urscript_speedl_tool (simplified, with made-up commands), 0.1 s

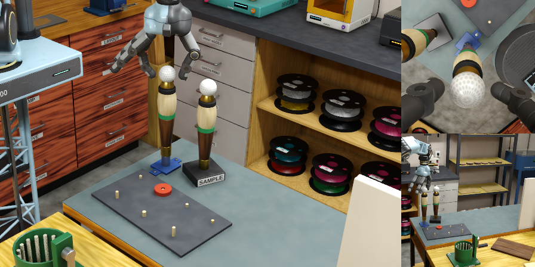R -57 597 1372, 0 100 0, -100 0 4, 55, tips 0 -40 176, 30 124 157, 0 38 178, -30 125 157. Base. Camera 1760, 2 49 87, 100 -4 0

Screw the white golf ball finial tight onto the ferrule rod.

speedl(in_tool([0.000, 0.000, 0.000, 0.00, 0.00, 0.00]), a=5)
rq_move(166)
set_thumb([0.000, 0.019, 0.000])
set_index([0.000, 0.000, 0.000])
set_middle([0.000, -0.016, 0.000])
set_ring([0.000, 0.000, 0.000])
set_base([0.000, 0.000, 0.00])
